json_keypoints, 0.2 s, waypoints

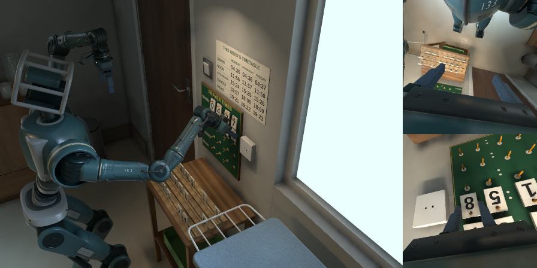R 734 -251 1029, 71 -2 -71, 3 100 0, 39. L 285 47 1265, 0 0 -100, 0 100 0, 110. Camera -59 -1370 1930, 41 73 -55, 86 -50 -2
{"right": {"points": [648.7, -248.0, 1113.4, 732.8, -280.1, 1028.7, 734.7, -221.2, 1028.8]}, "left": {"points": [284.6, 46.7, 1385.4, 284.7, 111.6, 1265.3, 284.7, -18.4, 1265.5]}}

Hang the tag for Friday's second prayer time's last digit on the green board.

{"right": {"points": [650.3, -248.8, 1113.0, 735.0, -276.1, 1028.8, 736.5, -226.2, 1028.9]}, "left": {"points": [284.9, 46.8, 1385.3, 285.0, 111.7, 1265.2, 285.1, -18.3, 1265.3]}}
